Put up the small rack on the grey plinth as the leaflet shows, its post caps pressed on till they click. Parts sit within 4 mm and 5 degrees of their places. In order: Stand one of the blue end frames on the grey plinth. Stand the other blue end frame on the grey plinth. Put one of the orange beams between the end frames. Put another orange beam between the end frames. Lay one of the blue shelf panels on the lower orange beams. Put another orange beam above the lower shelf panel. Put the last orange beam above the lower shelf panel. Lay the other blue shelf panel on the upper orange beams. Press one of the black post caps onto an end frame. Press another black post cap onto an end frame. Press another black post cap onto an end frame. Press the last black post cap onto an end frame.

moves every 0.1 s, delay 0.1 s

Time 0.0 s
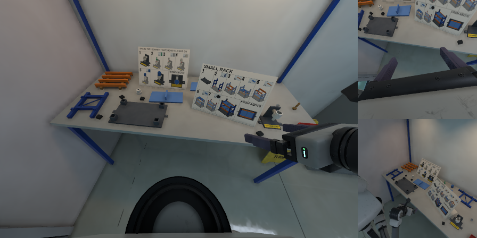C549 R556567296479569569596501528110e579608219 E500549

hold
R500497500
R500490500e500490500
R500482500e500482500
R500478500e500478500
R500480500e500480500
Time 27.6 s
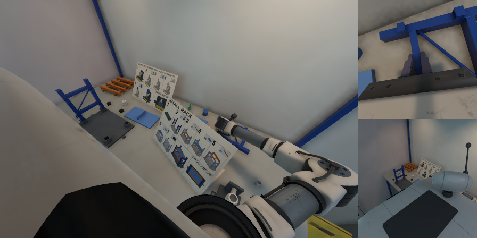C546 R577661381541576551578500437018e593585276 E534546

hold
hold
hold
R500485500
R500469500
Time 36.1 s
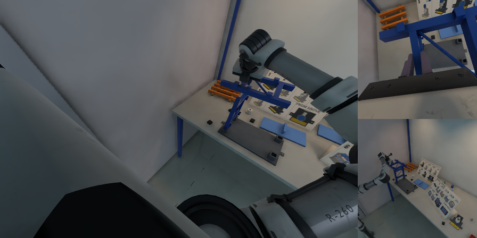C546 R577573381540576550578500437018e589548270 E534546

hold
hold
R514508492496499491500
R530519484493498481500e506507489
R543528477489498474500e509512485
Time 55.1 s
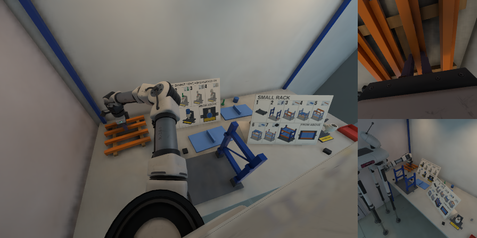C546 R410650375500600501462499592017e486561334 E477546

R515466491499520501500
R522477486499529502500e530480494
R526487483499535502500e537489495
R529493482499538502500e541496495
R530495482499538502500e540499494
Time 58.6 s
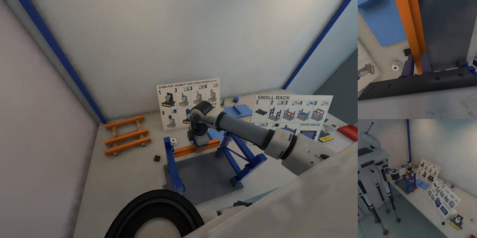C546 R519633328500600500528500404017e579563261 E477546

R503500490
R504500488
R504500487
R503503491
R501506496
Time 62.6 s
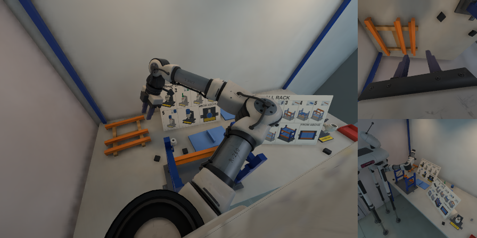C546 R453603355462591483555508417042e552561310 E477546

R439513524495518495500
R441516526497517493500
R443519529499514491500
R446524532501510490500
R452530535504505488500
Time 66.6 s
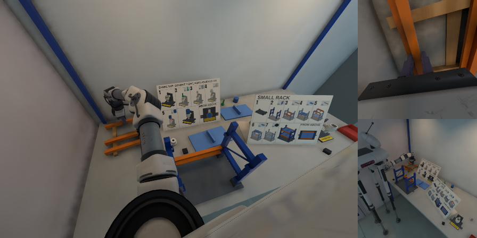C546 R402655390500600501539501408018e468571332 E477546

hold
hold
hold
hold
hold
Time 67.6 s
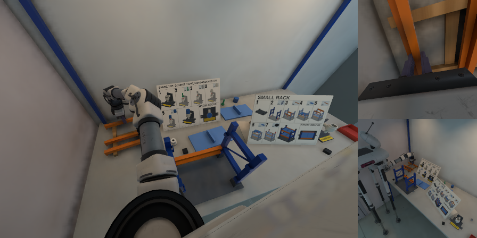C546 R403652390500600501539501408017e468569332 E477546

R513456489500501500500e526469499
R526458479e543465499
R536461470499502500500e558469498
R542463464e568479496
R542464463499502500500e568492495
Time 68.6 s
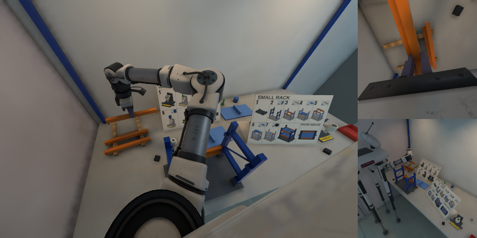C546 R439610361499600501534502406017e524549324 E477546

R542464464499502499500e545499477
R543464464499502499500
R543464464499502500500
R543464464499502500500
R543464464499502500500
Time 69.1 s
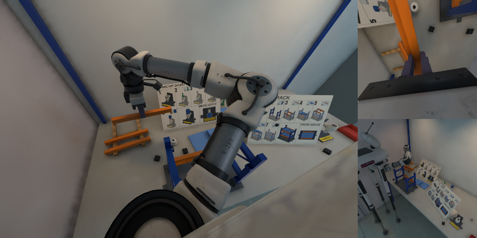C546 R461591342499600501530502405017e546544308 E477546

R542464464e534494461
R540465465499502500500e531497462
R535470470
R528476476
R516486486
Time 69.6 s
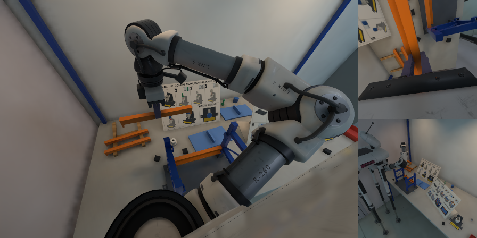C546 R480575326499600501528501404017e561542290 E477546

R506494495
hold
R500500501500501500500
hold
R500499500500500500500
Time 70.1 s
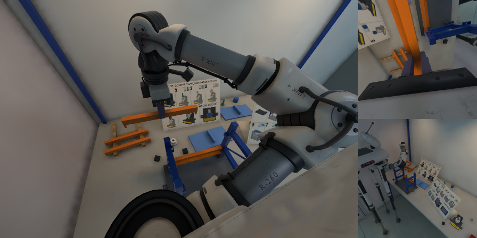C546 R482574325499600501527501404017e562542288 E477546

hold
Re500509508
Re500515512
hold
hold
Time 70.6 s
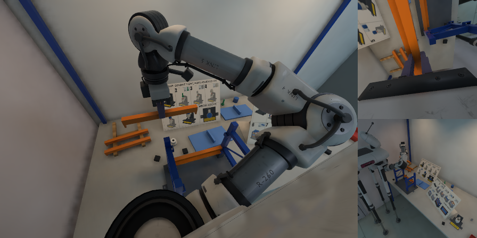C546 R482573325499600501527501404017e561545291 E477546

hold
hold
hold
B498499500
B492497500
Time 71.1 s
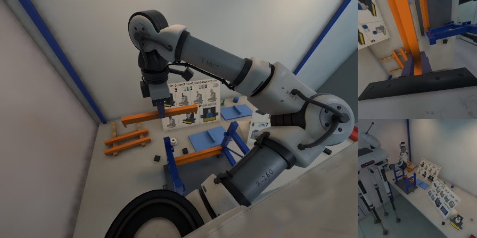C546 R482573325499600501527501404017e562546291 E477546

B482493500
B471488501
B460483501
B451479501
B445476501
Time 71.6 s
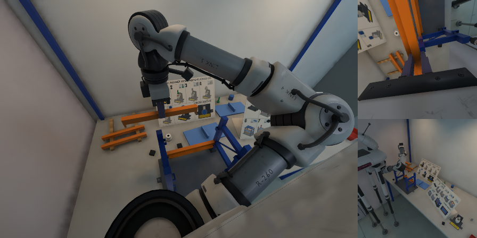C546 R482573325500600500527501404017e562545291 E477546

B440474501
B438473501
B438474501
B440475502
B444477501
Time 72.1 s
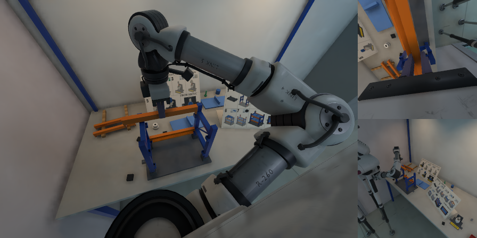C546 R482573325499600501527501404017e561546291 E477546

B451479501
B459482501
B469486501
B480491500
B491497500
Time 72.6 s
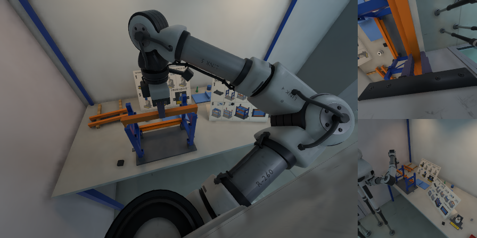C546 R482573325499600501527501404017e560546292 E477546

hold
hold
hold
hold
hold
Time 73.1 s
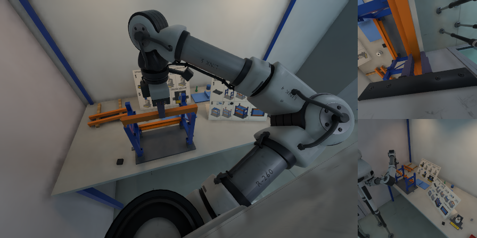C546 R482573325499600501527501404017e561546291 E477546

hold
R500516500e503494490
R500533499e507498488
R501547499
R500554500
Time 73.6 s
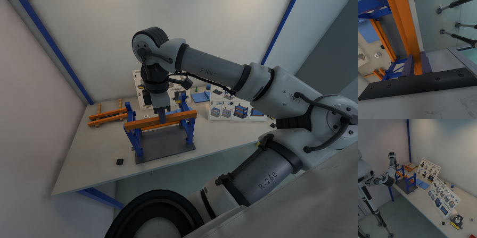C546 R482583325500600501527501404017e563545289 E477546

R500559500
R500560499
R500560499e507528505
R500558500e505529507
R499552503
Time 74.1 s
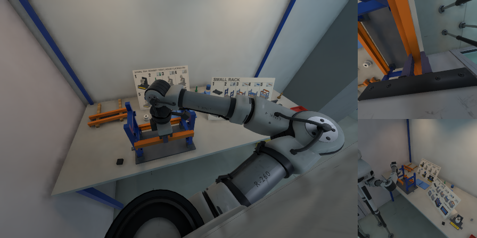C546 R482617325500600500527501404017e567560291 E477546

R498543506
R497532511
R496521514
R497511510
hold
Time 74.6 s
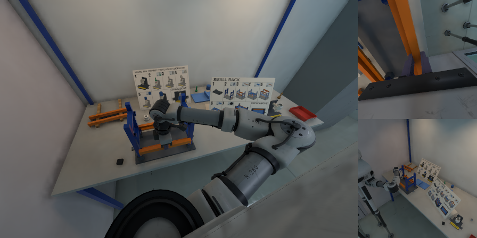C546 R481633330500600501527501404017e566566295 E477546

hold
hold
hold
R499499503
R498499506
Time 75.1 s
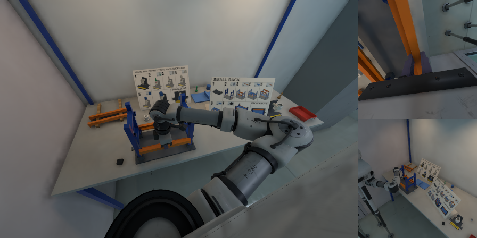C546 R481633330500600501527501404017e565567296 E477546

R498499508
R498500509
R498500510
R497500510501500499500
R497500512
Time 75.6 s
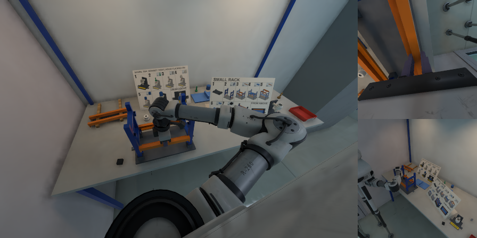C546 R479633335500600500525500403017e563567300 E477546

R497501512
R497504509
R498506505
R499508503
R500509502
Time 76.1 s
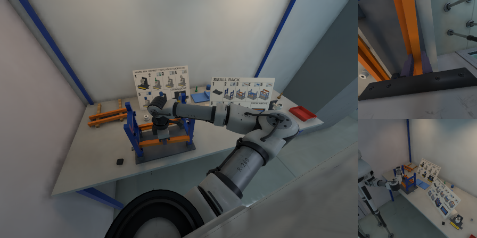C546 R478635338501600501526501404017e561568302 E477546

R500510500
R500510499
R500507500
hold
R500500500500500500500
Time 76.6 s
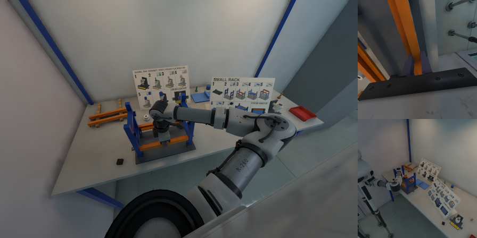C546 R478639338500600501527501404017e562570302 E477546

hold
hold
hold
R500501500500500500517
hold
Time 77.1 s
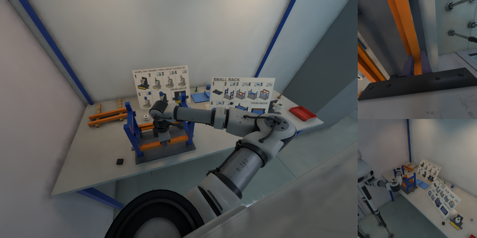C546 R478639338500600501527501404017e562570302 E477546

hold
hold
hold
hold
hold
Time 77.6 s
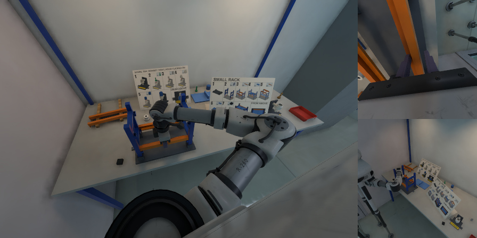C546 R478639338500600501527501404034e562570302 E477546

hold
hold
hold
hold
hold
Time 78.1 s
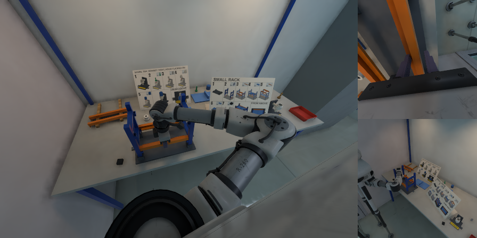C546 R478639338500600501527501404034e562570302 E477546

R499486500
R498471499500497500511
R494462495500488500500e496485500
R488461491500478499500e494487504
R483463490499470499500
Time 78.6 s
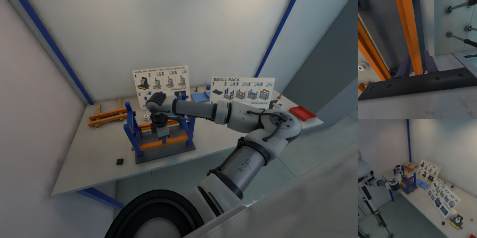C546 R476625336500600501542501409034e560564302 E477546

R479465492499466500500
R476466498499465500500
R473466505500465500500
R468466515500465500500
R465467524499465500500
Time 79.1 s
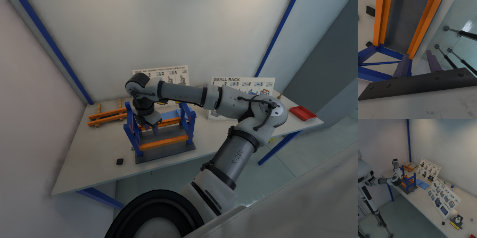C546 R464608335500600501584501446045e553559309 E477546

R463469533499467500500
R463471538500470500500
R463473541501472501500
R464475542501474501500
R465476543500475500500
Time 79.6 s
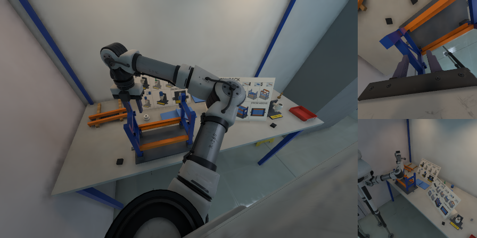C546 R443591355499600500600501504045e527555325 E477546

R466478542501476500500
R470481537501480500500
R477485530501485500500
R488492518501491500500
R496498507
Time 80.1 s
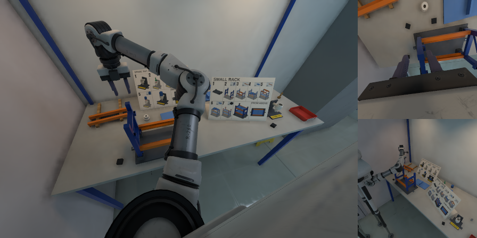C546 R429582371500600499594500535045e506552330 E477546

hold
hold
B501499500
B501496500
B502490500
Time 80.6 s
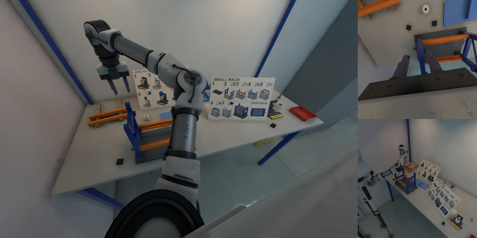C546 R429582371500600500593500536045e506551330 E477546

B502484500
B503479500
B504475499
B505470499
B506466500
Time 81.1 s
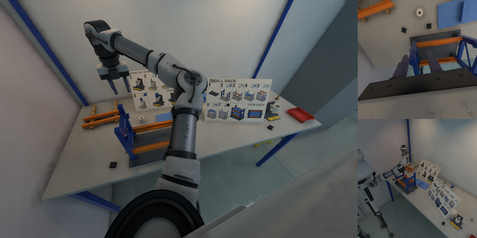C546 R429582372500600500594500535045e506552330 E477546

B506463500
B506461499
B507458499
B507456500
B507455500
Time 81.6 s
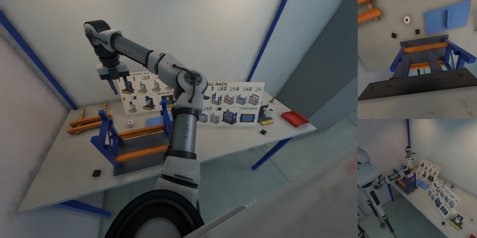C546 R429582372500600500594500535045e504552329 E477546

B507456499
B507456499
R500500500 B507457500
B507459500
B507461499
